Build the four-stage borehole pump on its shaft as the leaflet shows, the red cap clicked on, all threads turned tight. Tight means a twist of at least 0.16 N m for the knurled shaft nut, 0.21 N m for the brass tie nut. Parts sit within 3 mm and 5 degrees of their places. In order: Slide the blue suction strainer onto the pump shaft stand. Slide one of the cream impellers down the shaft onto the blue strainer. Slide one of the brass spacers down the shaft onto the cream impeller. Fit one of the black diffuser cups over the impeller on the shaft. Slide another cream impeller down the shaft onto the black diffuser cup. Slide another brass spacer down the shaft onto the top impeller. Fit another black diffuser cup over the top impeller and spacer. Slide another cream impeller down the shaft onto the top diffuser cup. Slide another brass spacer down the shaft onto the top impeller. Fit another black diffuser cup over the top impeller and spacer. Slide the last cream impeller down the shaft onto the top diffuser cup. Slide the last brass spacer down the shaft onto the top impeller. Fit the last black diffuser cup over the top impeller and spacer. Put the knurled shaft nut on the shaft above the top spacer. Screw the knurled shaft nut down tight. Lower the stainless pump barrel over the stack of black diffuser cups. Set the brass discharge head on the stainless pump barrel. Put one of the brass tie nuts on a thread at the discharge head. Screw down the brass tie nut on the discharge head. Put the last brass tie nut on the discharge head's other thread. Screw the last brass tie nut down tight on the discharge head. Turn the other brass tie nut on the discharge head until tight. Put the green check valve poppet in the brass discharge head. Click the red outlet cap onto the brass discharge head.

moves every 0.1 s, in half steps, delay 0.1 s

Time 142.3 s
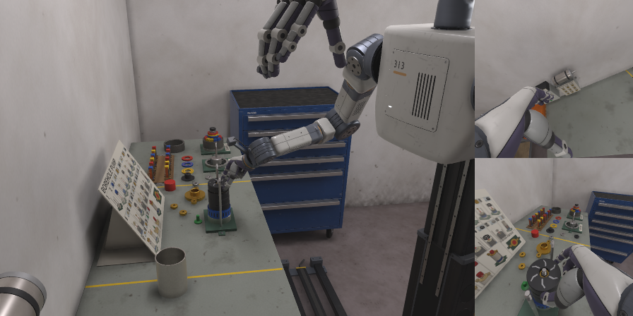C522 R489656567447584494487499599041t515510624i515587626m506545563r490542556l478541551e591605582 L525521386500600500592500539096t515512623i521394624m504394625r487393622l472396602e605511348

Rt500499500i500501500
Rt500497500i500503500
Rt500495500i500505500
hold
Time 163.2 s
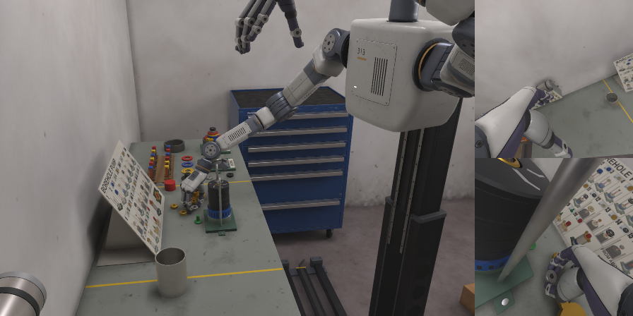C522 R458690588500600500426500432022t515527625i524565626m506565625r490540566l478539560e543602622 L517521438500600500592500538096t515512623i521394624m504394625r487393622l472396602e597511400

Rt500501500i500499500m500499500
Rt501507498i499498499m500499499r500500499l501500499
Rt501513497i499497499m500498499r500500497l501500497
Rt501514496i499495498m500496498
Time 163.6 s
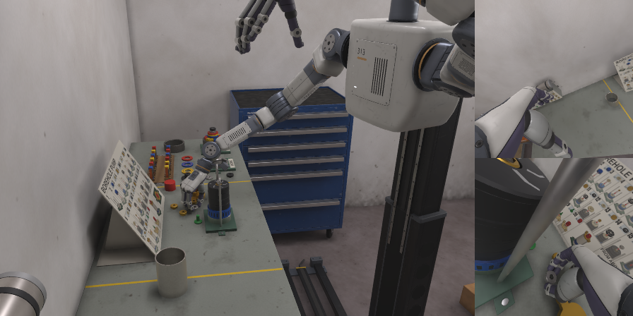C522 R458690588500600500426500432021t515528624i524564626m506564625r490540566l479539559e543602622 L517521438500600500592500538096t515512623i521394624m504394625r487393622l472396602e597511400

Rt501511497i499494498r500500497l501500497
Rt501511497i499493498m500494498r500500497l501500497
Rr500500497
Rr500500497l500500498
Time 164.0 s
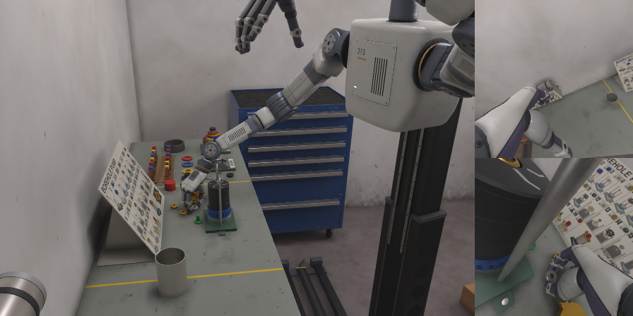C522 R458690588500600500426500432019t515529624i524564625m507564625r490540562l479539555e543602622 L517521438500600500592500538096t515512623i521394624m504394625r487393622l472396602e597511400

Rr500500497l500500498
R500492500500498500500
R500478500500496500500r500501498l500501498e496484520
R499460502500486500500
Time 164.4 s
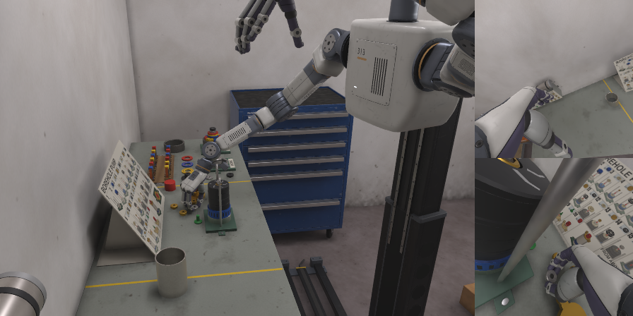C522 R458690588500600500427500432019t515529624i524564626m507564625r491540559l479539553e543601623 L517521438500600500592500538096t515512623i521394624m504394625r487393622l472396602e597511400

R499446502500472500500
R500434500500456500500r499501499l500501499
R500426500500446500500
R500424500500440500500
